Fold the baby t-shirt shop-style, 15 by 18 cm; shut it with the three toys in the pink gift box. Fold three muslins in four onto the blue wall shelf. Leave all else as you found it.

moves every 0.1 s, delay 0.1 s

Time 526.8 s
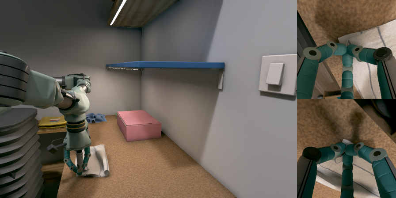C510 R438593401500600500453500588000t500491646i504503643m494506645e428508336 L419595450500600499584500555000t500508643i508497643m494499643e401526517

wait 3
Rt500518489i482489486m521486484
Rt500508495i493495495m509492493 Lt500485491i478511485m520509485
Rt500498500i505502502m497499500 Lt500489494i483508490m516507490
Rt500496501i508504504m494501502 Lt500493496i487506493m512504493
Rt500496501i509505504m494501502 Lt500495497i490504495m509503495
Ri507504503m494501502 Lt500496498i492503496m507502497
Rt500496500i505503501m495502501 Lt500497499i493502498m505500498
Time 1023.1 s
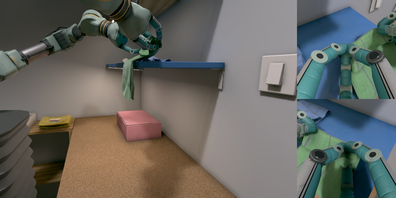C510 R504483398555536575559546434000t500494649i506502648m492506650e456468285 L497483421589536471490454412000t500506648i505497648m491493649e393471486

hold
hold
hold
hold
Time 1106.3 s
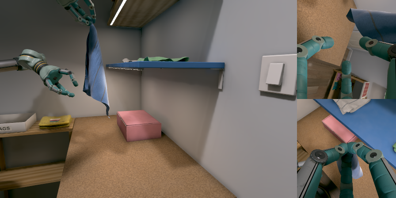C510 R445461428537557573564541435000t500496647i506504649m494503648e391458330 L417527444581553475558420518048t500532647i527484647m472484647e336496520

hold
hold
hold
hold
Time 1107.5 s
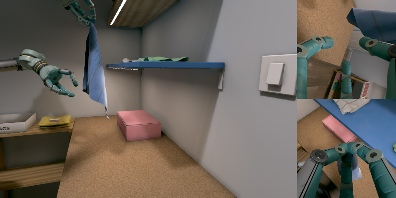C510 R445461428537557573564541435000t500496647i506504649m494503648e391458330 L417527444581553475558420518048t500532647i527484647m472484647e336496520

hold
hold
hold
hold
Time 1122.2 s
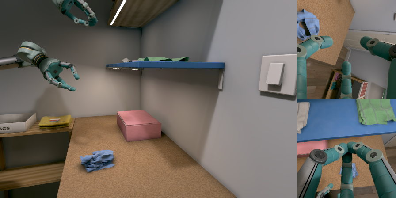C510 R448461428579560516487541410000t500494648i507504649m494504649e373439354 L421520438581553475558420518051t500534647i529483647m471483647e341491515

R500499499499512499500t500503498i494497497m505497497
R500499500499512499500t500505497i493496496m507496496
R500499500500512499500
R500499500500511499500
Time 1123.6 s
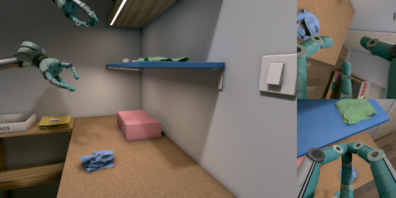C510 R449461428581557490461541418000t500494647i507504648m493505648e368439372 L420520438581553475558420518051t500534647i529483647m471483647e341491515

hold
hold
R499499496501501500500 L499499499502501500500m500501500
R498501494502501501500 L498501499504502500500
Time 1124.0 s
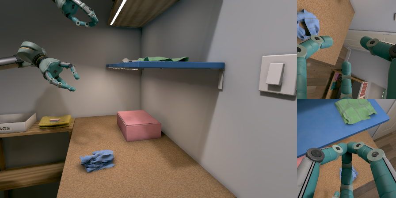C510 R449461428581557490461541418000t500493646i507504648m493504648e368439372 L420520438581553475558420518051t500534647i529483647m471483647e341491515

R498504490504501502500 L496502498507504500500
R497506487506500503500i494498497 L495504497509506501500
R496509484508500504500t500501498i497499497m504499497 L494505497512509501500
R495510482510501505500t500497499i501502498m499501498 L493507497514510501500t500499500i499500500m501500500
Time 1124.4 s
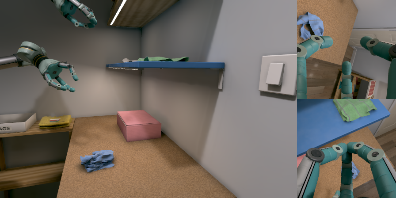C510 R448463425580560492459544420000t500493646i507504648m493505648e369438368 L419521438579556475559420507051t500534647i529483647m471484647e341489515

R494512482510501505500t500493500i505504499m495504499 L493508497515511501500
R495512482510502505500t500493501 L493508497514511501500
R495513483510502505500t500494501i505503501m495503501 L493507498514511501500e499488496
R495513483510502505500 L493507498514511501500
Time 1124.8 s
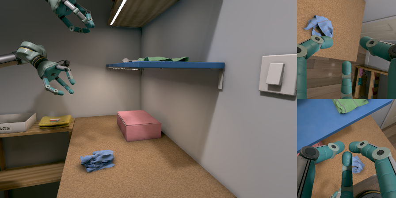C510 R446468419576565499455552428010t500487646i511508647m490508646e372438356 L417525437575562475559421483050t500533647i528483647m471484647e341486514

R495514484510502505500 L493507498514511501500
R495513484509502506500t500498500i502500500m498500500 L493508498514512501500
R495514484509502506500t500499500 L493508498513512501500
R495514484509503506500t500498500m498500500 L494508498513512501500
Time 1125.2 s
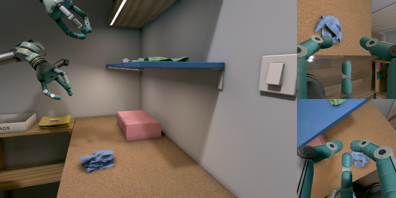C510 R445474413571570506449557436015t500484647i513508647m487508647e375439346 L414529437570567476556427460050t500533647i528483647m471484647e340481513

R495515485509503505500t500499500 L494508498513512501500
R495515485508503506500t500499500i501500500m498501500 L494508498513513501500
R495515486508503506500 L493508498513513502500
R495515486508504506500t500498500i502501500m498501500 L493508498512513502500
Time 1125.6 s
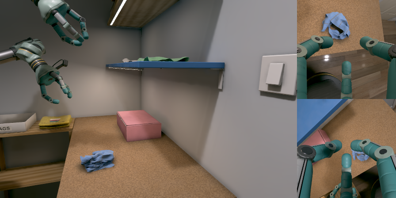C510 R443480408566574512442560445018t500483647i514508647m485509647e378442336 L412532437565572477548437440050t500533647i528483647m471484647e340478511

R495516487508504506500 L494508498512513501500
R495517487508504506500t500498500i502501500m498501500 L494509498512514501500t500499500i500501500m501500500
R495517488507504506500 L494509498512514501500e503492493
R495516488507504506500t500498500i502501500m498501500 L494509498512514501500
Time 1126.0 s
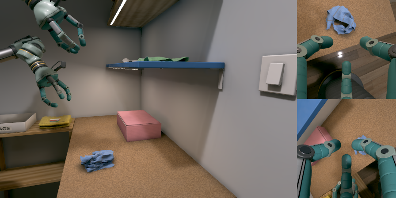C510 R442487403561578516435561455022t500481647i516509647m483510647e381446328 L410536436560577477537449422049t500532646i528484647m472484647e341476509

R495516489506504506500 L494508499511514501500
R495517490506505506500t500498500i502501500 L494508499511514501500
R495518491506505506500 L495508499511514502500
R494518491506505507500t500498500i502501500m498501500e505510490 L495509499510514502500
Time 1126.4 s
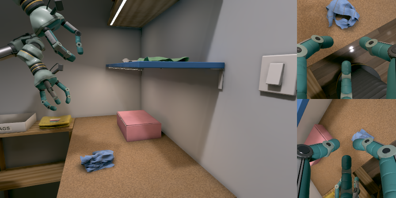C510 R440495399555581520427559465026t500478647i518510647m482511647e384452320 L408540436554582479519464409048t500532646i528484647m472484647e342472506

R494518491505505507500t500499500 L495509499510515502500
R495517491504506506500t500498500i502501500 L495509499510515501500
R494518493504506506500t500499500 L495509499510515501500
R494519493504506506500t500498500m499501500 L495509498510515501500
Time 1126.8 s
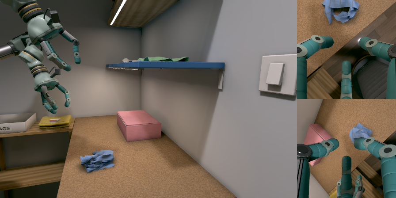C510 R438502396550584521421555473030t500477647i520511647m480511647e384454317 L407544435549585480504475403048t500532646i528484647m472484647e343471504

R494519493504506506500t500499500 L495509498509515502500
R495519493503507506500t500498500i502501500m498501500 L496509498509515502500
R495519493503507506500t500499500 L496509499509516502500
R494521494503507507500t500499500m498501500 L495509498509516501500
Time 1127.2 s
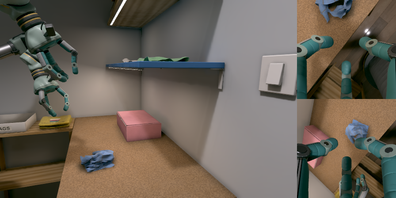C510 R436510393545587521415549483033t500475647i521512647m479512647e386458314 L405548435543588481484487402048t500532646i528484647m472484647e345470502

R494521494503507507500t500499500 L495509498508516501500e506498491
R494521494503507507500t500498500i501501500 L496509498508516502500
R495521494503507506500 L496509498508516502500
R495522494503507506500i502501500m499501500 L496510497507516502500
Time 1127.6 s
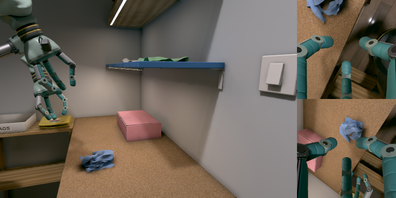C510 R434518391539590521409541493036t500474647i522513647m478513647e388463312 L404552434537591483464497407048t500532646i528484647m472484647e347469498

R495523495503508507500 L496511497507516502500
R494523495502508507500t500499500m498501499 L496510497507517502500
R494523495502508507500 L496510498507517502500
R495523495502508507500t500498500i501501500m498501500 L496510497507517502500
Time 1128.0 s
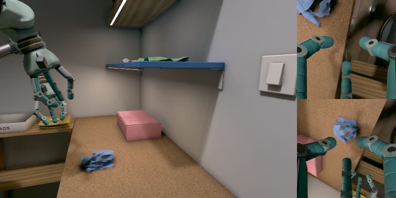C510 R433528388533592520406533504039t500472647i524514647m476514647e391468310 L403557433531594484444504417048t500532646i528484647m472484647e350470495

R495524495502508507500 L497510497506516502500
R494524495502509507500i502501499 L497510496506517502500
R494525496502509506500 L497510496506517502500
R495525497502509506500t500499500m499501500e506512501 L496510497506517502500
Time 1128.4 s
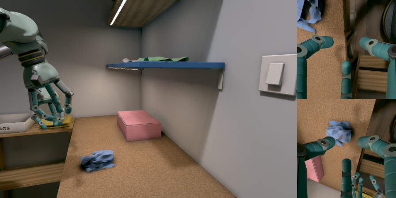C510 R431539386526594520404523517042t500471647i525515646m475515647e393475308 L402562431524596486425509435048t500532646i528484647m472484647e353471491

R495525497501509507500 L497510497505517502500
R495525496501509507500t500498500i501501500m498501500 L497511497505517503500
R495526497501509507500t500499500m499500500 L497511496505517503500
R495527497501509507500t500499500i501501500m499500500 L497511496505517503500
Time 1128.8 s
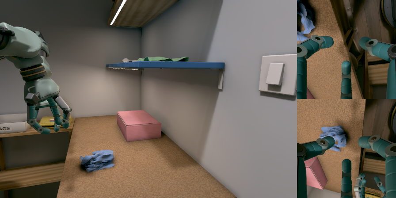C510 R429548385521596519405515527045t500469647i526515646m474516647e395478308 L401565430518598488413510451048t500532646i528484647m472484647e356473489

R495527498501509507500 L497510496504518502500
R494526498500509507500t500499500i501500500m499501500 L498510497504517502500
R495524499500509506500 L498509497503516502500
R495521500500508505500 L498508497503514502500
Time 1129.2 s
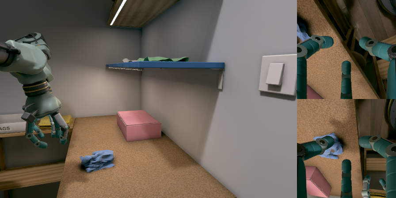C510 R428559384514598517408506539047t500469647i527516646m473516647e397484308 L400570428512599490404509473048t500532646i528484647m472484647e359475486

R496515500500506504500 L498506498502510502500
R497509500 L498504499501506501500
R498504500500502501500
L498499501500501500500
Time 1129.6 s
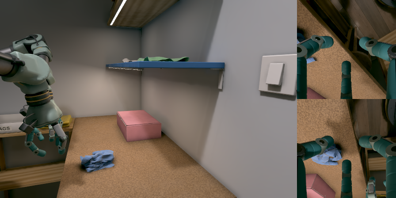C510 R427565384510598517411502545047t500468647i527516646m472516647e399489309 L400573428509599491401508486048t500532646i528484647m472484647e361478484

R498499500500500500500
hold
hold
R499498501 L499499500 B502500500
B510500500
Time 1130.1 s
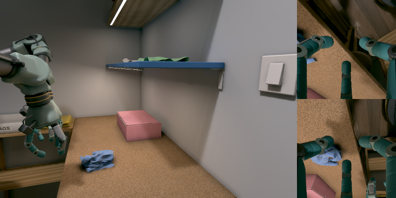C510 R427565383510598517411501546047t500468647i527516646m472516647e399489309 L400572428509599491401508486048t500532646i528484647m472484647e361478484

B521500500
B531500500
B539500500
B544500500
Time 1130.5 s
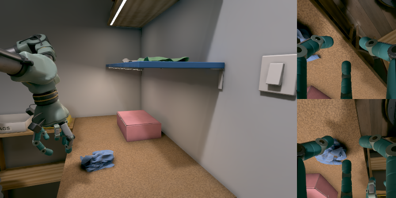C510 R436565387510598517411502545047t500468647i527516646m472516647e411489313 L409572431509599491401508486048t500532646i528484647m472484647e373478487

B546500500
B545500500
B541500500
B534500500
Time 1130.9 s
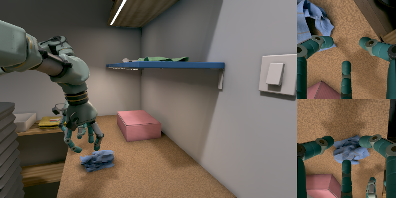C510 R455565393510598517411501546047t500468647i527516646m472516647e429489319 L428573437509599491401507486048t500532646i528484647m472484647e391478493

B525500500
B515500500
hold
hold
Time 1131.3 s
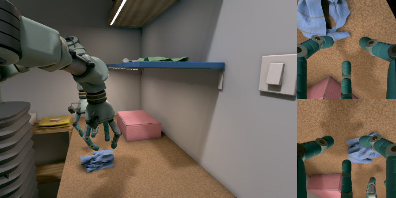C510 R464565396510598516411501546047t500468647i527516646m472516647e436489321 L437573440509599491401507486048t500532646i528484647m472484647e398477496

hold
hold
hold
hold
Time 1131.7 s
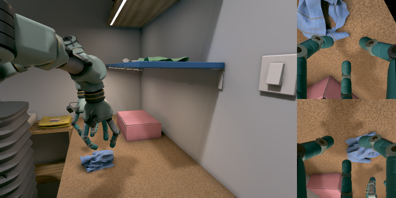C510 R463564395510598517411502545047t500468647i527516646m472516647e436489321 L436572440509599491401508486048t500532646i528484647m472484647e398478496

hold
hold
hold
hold
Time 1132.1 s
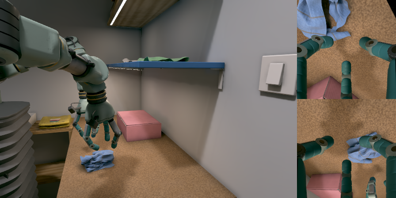C510 R464565396510598517411501545047t500468647i527516646m472516647e436489321 L437573440509599491401508486048t500532646i528484647m472484647e398478496

hold
R498501505499499501500 L497498503500498500500
R496504509498498502500 L495498506499495500500
R494508516497496504500 L492496510498492500500
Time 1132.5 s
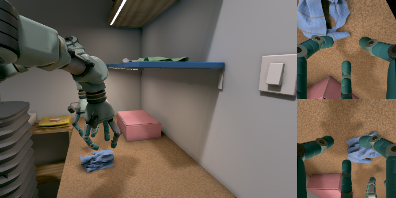C510 R464565396510598516411501545047t500468647i527516646m472516647e436489322 L437572440509599491401508485048t500532646i528484647m472484647e398478496

R493512521497494506500 L490496513498489501500
R492514525496493507500 L489495515498487501500
R492515526496493508500 L489495515498486501500
R492515525496493508500 L489494515498486501500
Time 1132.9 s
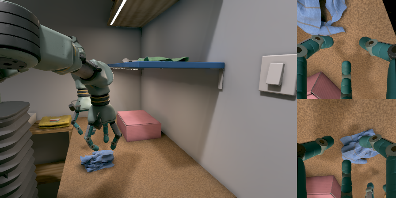C510 R461570403502599513408496539047t500468647i527516646m472516647e440491331 L434571444509599490404506472048t500532646i528484647m472484647e395477501

R492515525497493508500 L488495515498487501500
R493514524497493507500 L488495515497487501500
R492514523497493507500 L489495514497487501500
R494511519498494506500 L491495511498489501500
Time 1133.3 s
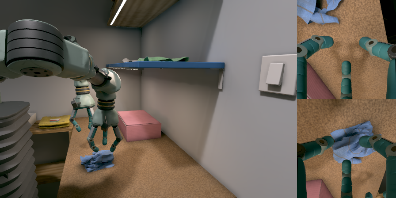C510 R459576412490599507406488531047t500468647i527516646m472516647e444495344 L430570450510599489411504455048t500532646i528484647m472484647e390475507

R495508514499496504500 L493497507499492501500
R497503507 L496498504
hold
R499498500500500500500
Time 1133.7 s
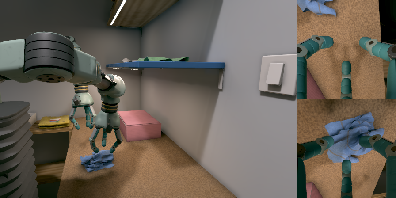C510 R457580418483599504405483525047t500468647i527516646m472516647e445498352 L428569453510599488416502445048t500532646i528484647m472484647e387475511

hold
hold
R499499499
hold
R499499499
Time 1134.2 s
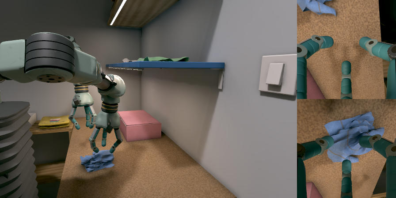C510 R457580418483598504405483525047t500468647i527516646m472516647e445498353 L428569454510599488416502445048t500532646i528484647m472484647e387475511

R499499500
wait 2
R504499495497500496500
R509500490494500493500
R513503485490500489500
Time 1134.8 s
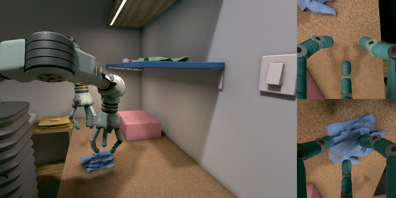C510 R458580417486599502404486526047t500468647i527516646m472516647e445498353 L428569453510599488416502445048t500532646i528484647m472484647e387475511

R515506482488499487500
R513509484490499488500
R510511488493499491500
R505515493496500495500
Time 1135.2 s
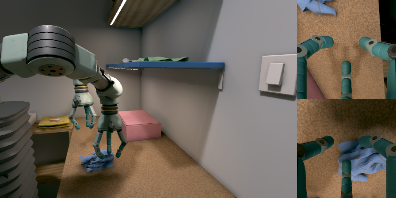C510 R464583411501599489403504525047t500468647i527516646m472516647e444494356 L427569454510599488416502445048t500532646i528484647m472484647e387475511

R501518497
R499519499
R499515500
R499509500
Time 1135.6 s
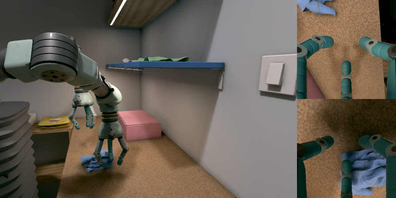C510 R465590410504599487404507525047t500468647i527516646m472516647e445498357 L428569453510599488416502445048t500532646i528484647m472484647e387475511

hold
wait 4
R499498500
R499498501
hold
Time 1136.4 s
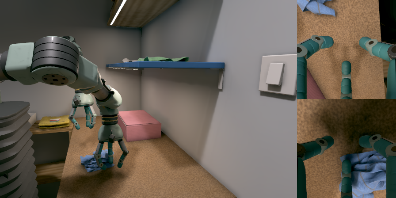C510 R465592410504599487404507525047t500468647i527516646m472516647e445499358 L428569454510599488416502445048t500532646i528484647m472484647e387475511

hold
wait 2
R499500499
R499501499
R499502499
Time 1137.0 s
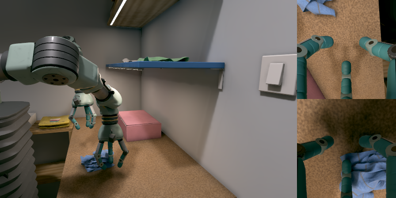C510 R465592410504599487404507525047t500468647i527516646m472516647e445500358 L428569454510599488416502445048t500532646i528484647m472484647e387475511

R499502500
R499502500
R498503500
R498503500
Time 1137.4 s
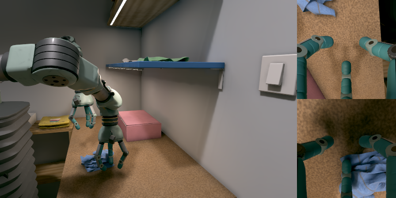C510 R465593410504599487404507525047t500468647i527516646m472516647e445500358 L428569454510599488416502445048t500532646i528484647m472484647e387475511

R498503500
R499502500
R499499500
R499498499
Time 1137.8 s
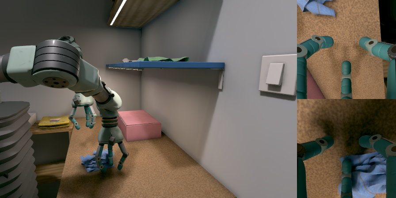C510 R465594410504599487404507525047t500468647i527516646m473516646e445501359 L427569454510599488416502445048t500532646i528484647m472484647e387475511

hold
Rm499500500
Rm499500500
hold
Rm499500500
R499500499
R499501499
R499502499
R500503499
Rm499500501
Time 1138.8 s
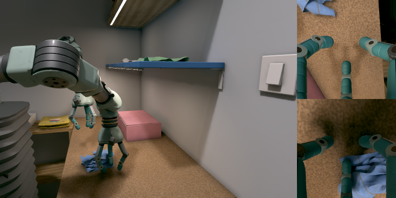C510 R465594410504599487404507525047t500468647i527516646m473516646e445501358 L427569454510599488416502445048t500532646i528484647m472484647e387475511

hold
R499502498
hold
Rm498499502
Rm497500502
R500503497
R502503495
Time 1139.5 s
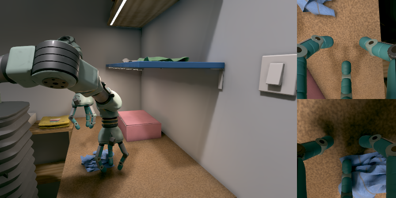C510 R465594410504599488403507525047t500468647i527516646m474516646e445502358 L427569454510599488416502445048t500532646i528484647m472484647e387475511

R504503493
R506504491m497498502
R508504489
R509504488
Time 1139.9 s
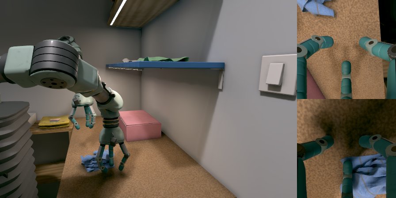C510 R467594409504599488403506525049t500468647i527516646m472519647e445502357 L427569454510599488416502445048t500532646i528484647m472484647e387475511

R510505486m498495501
R511505486m499494501
R511505486m499493501
R510505486m500492501
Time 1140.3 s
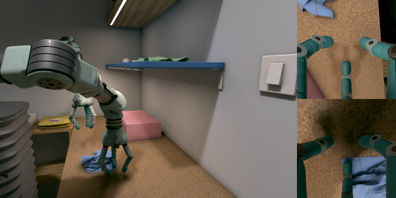C510 R470594405503599488403506525050t500468647i527516646m471519647e445502354 L427569454510599488416502445048t500532646i528484647m472484647e387475511

R510505486m500492501
R510505486m501492500
R510505486
R510505486
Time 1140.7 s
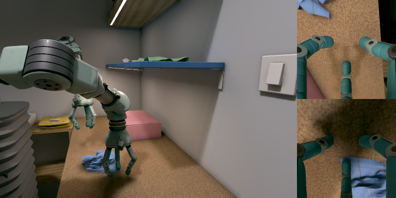C510 R474594402503599488403506525048t500468647i527516646m471516647e445502352 L427569454510599488416502445048t500532646i528484647m472484647e387475511

R510504486
R509504486
R508504487m501496500
R507504488m501497501
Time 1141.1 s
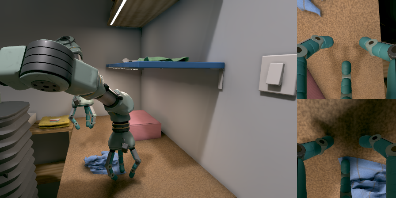C510 R478594398503599488403506525047t500468647i527516646m471514647e445503350 L427569454510599488416502445048t500532646i528484647m472484647e387475511

R505504490m501498501
hold
R501504495m501499501
hold
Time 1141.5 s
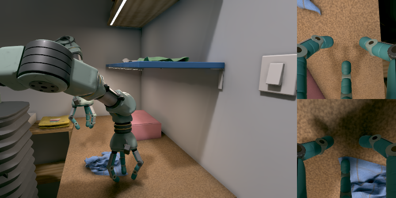C510 R479594396504599488403507525047t500468647i527516646m472515647e445503349 L427569454510599488416502445048t500532646i528484647m472484647e387475511

hold
Rm501499500
hold
R499502496m501500500
R499499496
R499494498m502500501
R498489500
R497487503500501500500m501501500
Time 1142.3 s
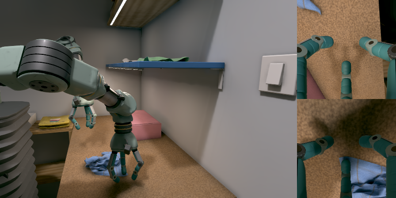C510 R480594395503599487404507526047t500468647i527516646m472515647e445502348 L428569453510599488416502445048t500532646i528484647m472484647e387475511

R495488505500502500500m500501499
R493491508501504500500m499501499
R492492510503506500500
R490493512504508500500
